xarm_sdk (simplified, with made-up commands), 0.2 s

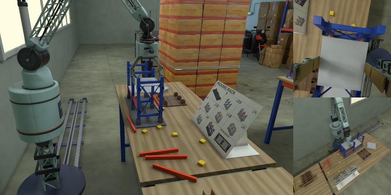R 685 -213 250, 0 0 -100, -100 8 0, 151. Base. Camera 294 -1469 658, 28 89 -37, 96 -29 1
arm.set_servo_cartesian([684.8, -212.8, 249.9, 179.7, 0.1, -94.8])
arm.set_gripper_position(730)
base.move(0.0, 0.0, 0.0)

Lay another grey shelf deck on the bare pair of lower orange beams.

arm.set_servo_cartesian([684.9, -213.0, 224.8, 180.0, 0.0, -94.8])
arm.set_gripper_position(678)
base.move(0.1, 0.2, 0.0)
